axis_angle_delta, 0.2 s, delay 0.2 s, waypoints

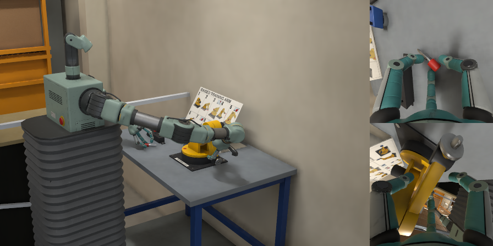R 578 -326 143, 6 80 -59, -100 8 0, 80, tips 0 -48 147, 42 24 147, -42 24 147. L 514 159 21, 44 -36 -82, -87 -41 -28, 35, tips 0 25 146, 22 -13 146, -22 -13 147. Base. Camera -850 -2006 1059, 57 75 -34, 80 -60 1

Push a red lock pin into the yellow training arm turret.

right position: 0.1 0.0 0.0; rotation: 0.01 0.06 -1.00 0.8; gripper: 8.0; thumb: 0.0 0.0 0.0; index: -0.1 0.0 0.0; middle: 0.0 0.0 0.0
left position: 0.0 0.0 -0.2; rotation: -0.37 -0.68 -0.63 0.7; gripper: 2.8; thumb: 0.0 -0.4 0.1; index: -0.4 0.2 0.0; middle: 0.4 0.3 0.0
base: 0.0 0.0 0.0
